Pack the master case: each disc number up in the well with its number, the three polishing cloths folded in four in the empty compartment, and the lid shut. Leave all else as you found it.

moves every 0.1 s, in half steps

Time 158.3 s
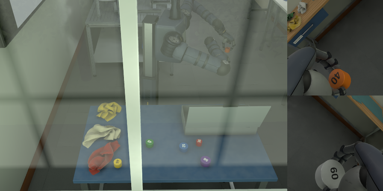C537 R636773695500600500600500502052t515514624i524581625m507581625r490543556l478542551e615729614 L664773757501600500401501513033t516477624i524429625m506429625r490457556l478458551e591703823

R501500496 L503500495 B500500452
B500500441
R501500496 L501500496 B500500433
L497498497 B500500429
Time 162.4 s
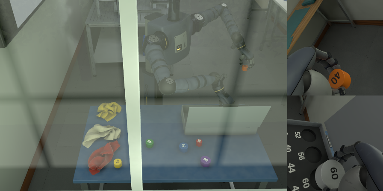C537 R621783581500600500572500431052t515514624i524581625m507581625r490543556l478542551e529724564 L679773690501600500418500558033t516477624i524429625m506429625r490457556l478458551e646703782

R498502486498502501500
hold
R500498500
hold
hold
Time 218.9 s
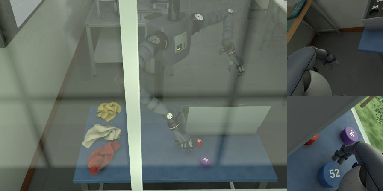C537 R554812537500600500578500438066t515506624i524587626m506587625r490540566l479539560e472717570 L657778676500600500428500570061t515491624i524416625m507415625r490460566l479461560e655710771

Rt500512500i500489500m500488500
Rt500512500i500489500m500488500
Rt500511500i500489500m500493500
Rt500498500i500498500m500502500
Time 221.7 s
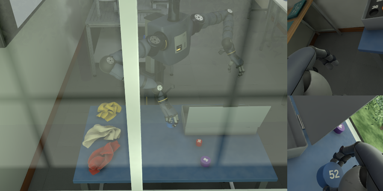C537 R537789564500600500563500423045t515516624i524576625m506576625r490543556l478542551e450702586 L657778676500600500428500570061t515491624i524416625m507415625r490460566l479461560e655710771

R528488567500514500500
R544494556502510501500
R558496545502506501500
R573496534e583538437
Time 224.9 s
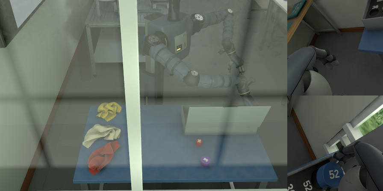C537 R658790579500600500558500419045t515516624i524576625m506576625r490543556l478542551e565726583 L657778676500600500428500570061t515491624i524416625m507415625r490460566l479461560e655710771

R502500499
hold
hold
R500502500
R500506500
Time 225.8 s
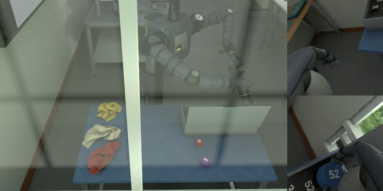C537 R658794579499600500555501417045t515516624i524576625m506576625r490543556l478542551e566728585 L657778676500600500428500570061t515491624i524416625m507415625r490460566l479461560e655710771

R500520500498506501500
R500516500498504501500
R500510500501504502500
R500508500
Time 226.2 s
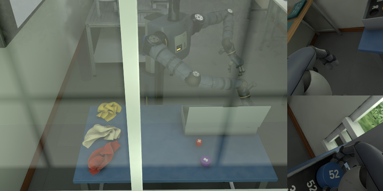C537 R658797578497600500552501415045t515516624i524576625m506576625r490543556l478542551e567730587 L657778676500600500428500570061t515491624i524416625m507415625r490460566l479461560e655710771

hold
hold
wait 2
R498502499
R497504497
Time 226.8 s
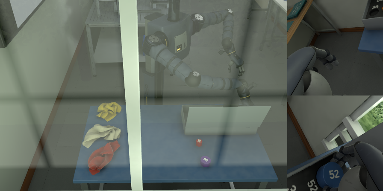C537 R658798578497600500552501415045t515516624i524576625m506576625r490543556l478542551e568730588 L657778676500600500428500570061t515491624i524416625m507415625r490460566l479461560e655710771

R499506498
R499506498
R500506500
R500506500
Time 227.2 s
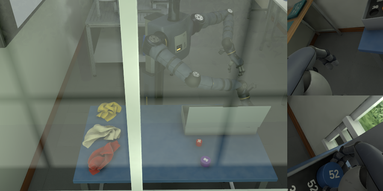C537 R658799578497600500552501415045t515516624i524576625m506576625r490543556l478542551e568731588 L657778676500600500428500570061t515491624i524416625m507415625r490460566l479461560e655710771

R501506502
R498508501
R498508501
R500506500
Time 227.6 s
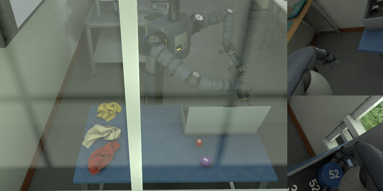C537 R658801578497600500552501415045t515516624i524576625m506576625r490543556l478542551e568732589 L657778676500600500428500570061t515491624i524416625m507415625r490460566l479461560e655710771

R500506500
R498506501
hold
R500500500
Ri498488498m500488496
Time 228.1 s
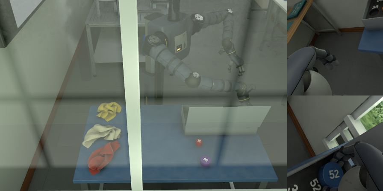C537 R658802578497600500552501415045t515516624i524576625m506576625r490543556l478542551e568732589 L657778676500600500428500570061t515491624i524416625m507415625r490460566l479461560e655710771

hold
Rt501517498i498491499m500491498
Rt500506500i500497500m500497500
Rt500499500i501501500m500501500
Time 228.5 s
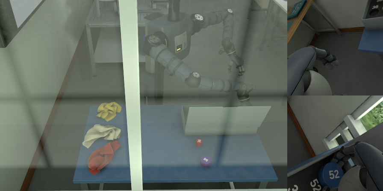C537 R658802578497600500552501415046t515515625i523576625m506576625r490543556l478542551e568732589 L657778676500600500428500570061t515491624i524416625m507415625r490460566l479461560e655710771

Rt500498500i501502500m500502500
Rt500497500i500504500m500504500
Rt500497500i500504500m500504500
Rm500504500
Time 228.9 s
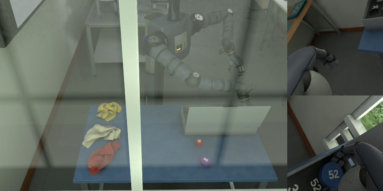C537 R658802578497600500553501415052t515512625i524580626m506578625r490543556l478542551e568732589 L657778676500600500428500570061t515491624i524416625m507415625r490460566l479461560e655710771

Rm500504500
Rm500504500
Rm500505500
hold
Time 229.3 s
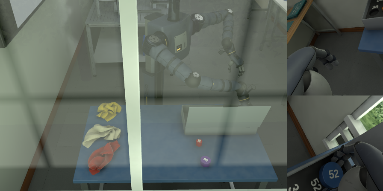C537 R658802578497600500553501415054t515511625i524581625m506579625r490543556l478542551e568732589 L657778676500600500428500570061t515491624i524416625m507415625r490460566l479461560e655710771

Rm499505500
hold
Rm499505500
R499494496
R499486496
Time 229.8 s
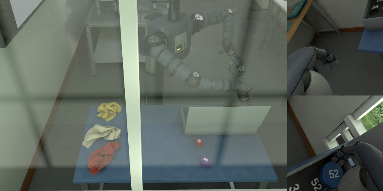C537 R658801579497600500553501415056t515511625i524582625m506581625r490543556l478542551e568732589 L657778676500600500428500570061t515491624i524416625m507415625r490460566l479461560e655710771

R498478494m500505501
R497472497e498480488
R490466503t500501500m500499500r500498504l501498502
R483464507t500495500i500506500m500502500r500499503l500499503
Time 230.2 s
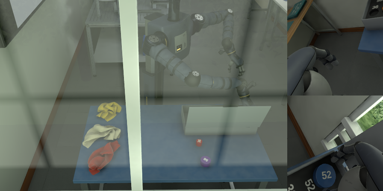C537 R657795578498600499552501415057t515511625i524582625m506584626r490542558l478541552e567729586 L657778676500600500428500570061t515491624i524416625m507415625r490460566l479461560e655710771

R468468512499498498500t500490500i500511500m500508500r500498507l501498505
R455472516499496498500t500491500r500499504l500499504
R439478518501496498500r500500504
R427484522502496499500r500500502l500500502e441492455
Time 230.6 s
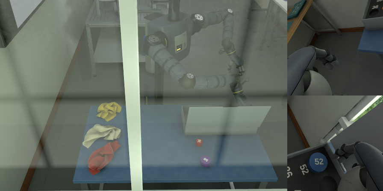C537 R646789582500600499555500416076t515502625i524592626m506593626r490541563l478540557e558727578 L657778676500600500428500570061t515491624i524416625m507415625r490460566l479461560e655710771

R417492523502496499500r500500502e439490458
R414494520502496499500r500500502l500500502e434496461
R411498516r500500502e431502466
R410500513r500499501l501500501e433500470
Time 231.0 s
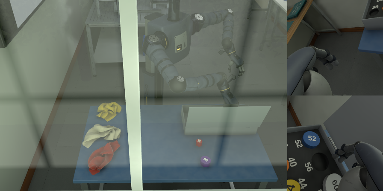C537 R627788586501600500556500417076t515501625i524592625m506593626r490541565l478540559e544726569 L657778676500600500428500570061t515491624i524416625m507415625r490460566l479461560e655710771

R409500509r500499501
R409500509
R409502509l500499501
R408502507
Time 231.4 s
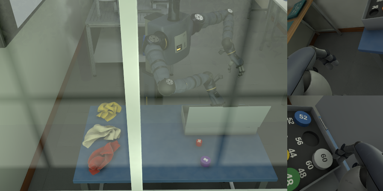C537 R608788587500600500556500417076t515501625i524592625m506593626r490540566l479539560e528726564 L657778676500600500428500570061t515491624i524416625m507415625r490460566l479461560e655710771

R408502507e425490485
R409500504
R410500498
R410502494
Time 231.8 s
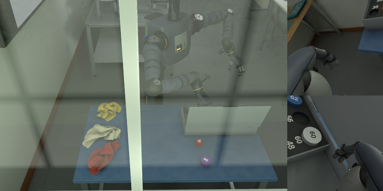C537 R588788587500600500556500417076t515501625i524592625m506593626r490540566l479539560e511724562 L657778676500600500428500570061t515491624i524416625m507415625r490460566l479461560e655710771

R411504489
R412504485
R413504480e402472515
R414502478e398464520
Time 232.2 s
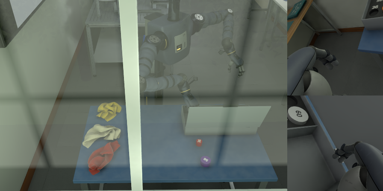C537 R569789584500600500556500417076t515501625i524592625m506593626r490540566l479539560e490720563 L657778676500600500428500570061t515491624i524416625m507415625r490460566l479461560e655710771

R413502476
R411504477
R411504477
R413504474
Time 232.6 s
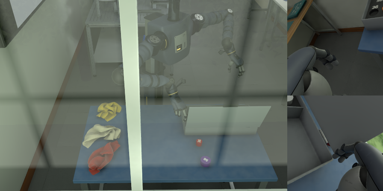C537 R550790578500600500556500417076t515501625i524592625m506593626r490540566l479539560e467712572 L657778676500600500428500570061t515491624i524416625m507415625r490460566l479461560e655710771

R423504467500498500500
R435506459500494500500
R450508444500490500500
R463510434500488500500
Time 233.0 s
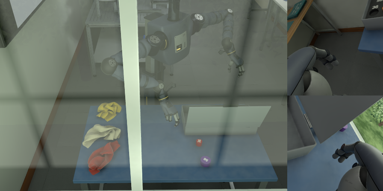C537 R537791568500600500561500421076t515501625i524592625m506593626r490540566l479539560e452704583 L657778676500600500428500570061t515491624i524416625m507415625r490460566l479461560e655710771

R477512423500486500500
R487514414500484500500
R494512410500484500500
R501512412500482500500
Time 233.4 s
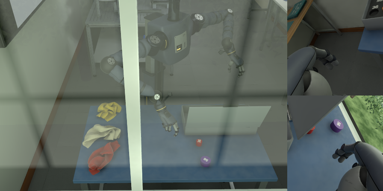C537 R535794550500600501570501428076t515501625i524592625m506593626r490540566l479539560e451702584 L657778676500600500428500570061t515491624i524416625m507415625r490460566l479461560e655710771

R508512416500480500500
R517512418499480498500
R528510419498480499500
R537510422498480501500
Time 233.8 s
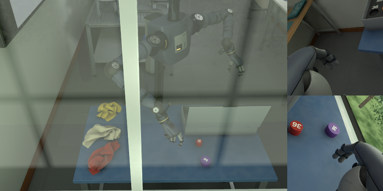C537 R539797532500600500580500440076t515501625i524592625m506593626r490540566l479539560e457706579 L657778676500600500428500570061t515491624i524416625m507415625r490460566l479461560e655710771

R546508425500478500500
R550510429500478500500e561522459
R553508434498480501500
R557506439498482501500
